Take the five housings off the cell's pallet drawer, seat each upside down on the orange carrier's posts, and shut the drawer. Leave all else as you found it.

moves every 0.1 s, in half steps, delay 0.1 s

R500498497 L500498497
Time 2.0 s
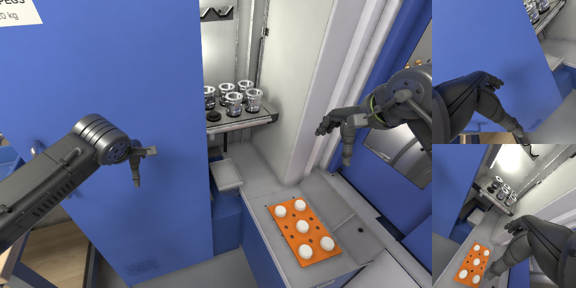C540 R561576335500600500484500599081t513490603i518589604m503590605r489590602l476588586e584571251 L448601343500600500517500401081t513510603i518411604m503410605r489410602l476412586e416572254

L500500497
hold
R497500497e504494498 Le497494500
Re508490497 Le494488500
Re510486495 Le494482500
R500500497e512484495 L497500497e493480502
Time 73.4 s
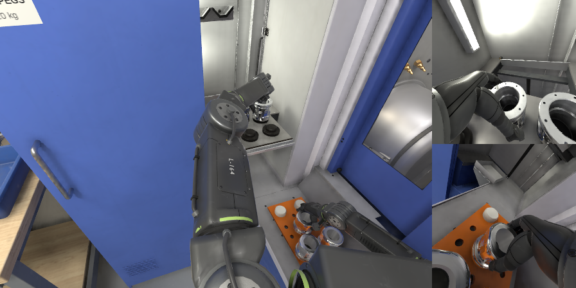C540 R587701364499600499470501595069t512502604i518591604m503577605r489579602l477579590e633641279 L523612437523588541588500452081t513515600i517407602m503405603r490405600l476408583e500566338

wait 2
Rt502525498i499485504m501494499l500501500 Lt500497503i500504503m500505503r500506502l501507504
Rt500501500i500501500m500499500l500501500
Rt500499500m500501500r500501500 Lt500496502i500505502m500505502
Rt500499500m500502500r500502500l500501499 Lt500495502i500505502m500506501r500504501l500500501
R500498497t500499500i500499501m500502500r500503500l500502499 Lt500495502m500506500r500506501
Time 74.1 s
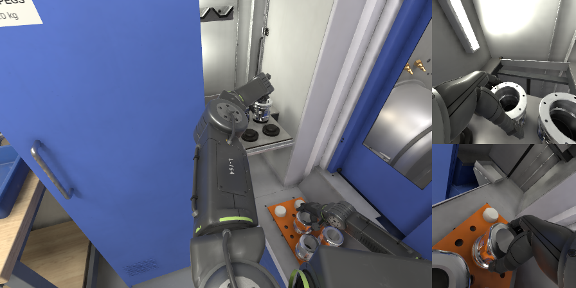C540 R587700364499600499470501595073t512500604i518592603m502579605r489579602l477579590e633641279 L522612437523588541588500452081t513512603i517411604m503410605r490411602l477414587e500566338

R500498497499500502500t501499500m500503500r500504500l500504498 Lt500498501r500506500
Rt501490499i500498501m500508500r500508500l500507497 Lt500501500m500504500r500505500l500504502
Rt502487498m501509500 Li500501500m500505500r500504500l500505502
Rt502489497r500505500l499506497 Lm500505500r500505500l500505502
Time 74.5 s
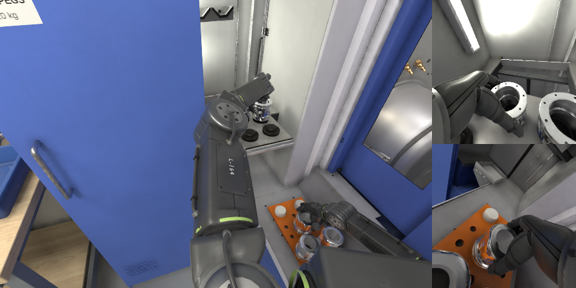C540 R587700364498600499470501595079t511496604i518591604m502583606r489585603l478581589e633641279 L522612436522588541588500452081t513512603i517412605m503416605r490417602l477416588e500566338

Rt501497500l499505497 Lm500505500r500505500l500505502
Rt500502501i500498501l499503498 Li500499500m500505500r500505500l499506501
Lm500505500r500505500l499505501
Rt500503501 Lt500481504i500512502r499500500l499496499
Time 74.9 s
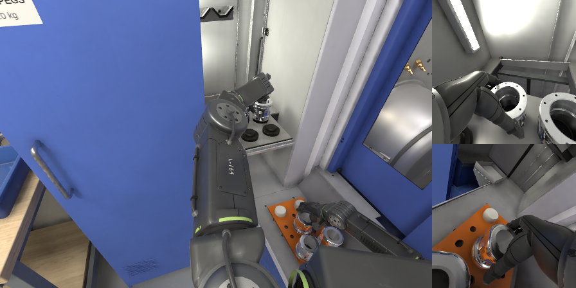C540 R587700364498600498470501595081t513486602i518590604m503589605r489590602l477586587e633641279 L522612437523588541588500452081t513512603i517413605m503421605r490423602l478426592e500566338

Lt501460503i500523503m500508499
Rt500503501i500498501 Lt502445497i499529501m500514498r500498500
Lm501516498
R500496497 Lt501454496i499526501m501517498
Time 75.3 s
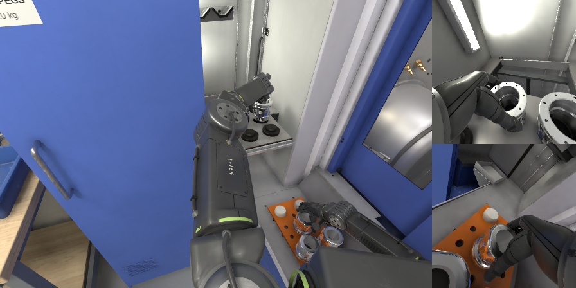C540 R587700364498600498470501595081t513488603i518590604m503589605r489590602l477585587e633641279 L523612436523588541588500452069t513502605i517419606m502422605r489423602l477422591e500566338

R500486497i500497501 Lm501518498
R500466497502500501500t500502501 L497494497
R498442499502500504500t500501500 L497488497
R498418496505502512500t500499500i499500500 L498478493
